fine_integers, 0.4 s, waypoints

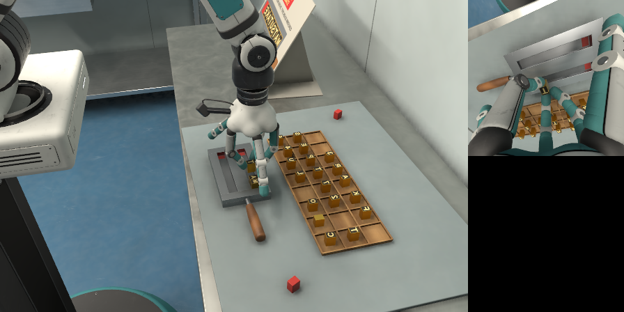R 486 4 72, -4 -1 -100, 94 33 -4, 16, tips 0 -17 147, 110 -35 132, 9 12 146, -9 13 147, -108 -35 132. Base. Camera 345 -717 656, 11 78 -61, 98 -17 -4
48595,380,7164,-18046,-25408,525,1596,0,-1671,14721,10990,-3524,13206,886,1222,14639,-949,1305,14730,-10834,-3514,13241,0,0,0

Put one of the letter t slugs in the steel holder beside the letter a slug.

48551,284,7034,-17933,-25483,547,1271,0,-1481,14629,11037,-3564,13160,887,1218,14630,-832,1021,14585,-10843,-3514,13232,-8,6,3
